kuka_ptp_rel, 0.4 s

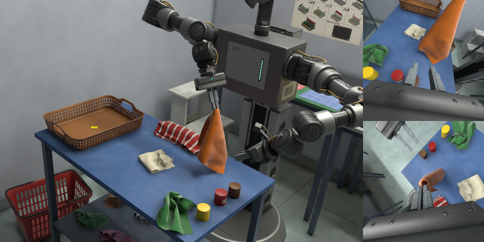R joints 116 8 -94 111 -55 11 -37, 436 81 274, 7 44 -89, 86 -49 -17, 2. L joints 95 63 -104 103 -41 37 53, 500 268 168, 0 -79 -62, -100 0 -1, 29. Torso joints 703. Base. Camera 1591 918 947, -67 -58 -47, -68 73 7

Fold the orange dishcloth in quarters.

R: PTP_REL {A1 2.18, A2 2.78, A3 1.93, A4 -2.40, A5 -0.59, A6 4.58, A7 -2.31}
R: GRIP(0.0)
